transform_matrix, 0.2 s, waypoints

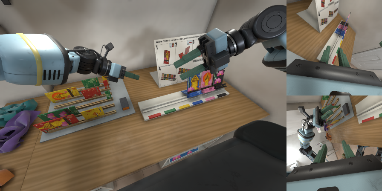R 420 -240 315, 22 81 -55, -12 -54 -83, 48. L 575 -126 210, -1 -84 -53, -88 -25 41, 26. Base. Camera 190 -27 508, 64 -23 -73, -34 -94 0
right matrix: 0.969 -0.118 0.218 0.420 -0.247 -0.538 0.806 -0.240 0.022 -0.835 -0.550 0.315; gripper: 0.048
left matrix: 0.477 -0.879 -0.012 0.575 -0.475 -0.246 -0.845 -0.126 0.740 0.408 -0.535 0.210; gripper: 0.026
base: 0.000 0.000 0.000

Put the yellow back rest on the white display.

right matrix: 0.968 -0.116 0.221 0.419 -0.248 -0.537 0.807 -0.241 0.025 -0.836 -0.548 0.315
left matrix: 0.476 -0.879 -0.012 0.574 -0.476 -0.247 -0.844 -0.126 0.739 0.408 -0.536 0.210
base: -0.013 0.029 0.080
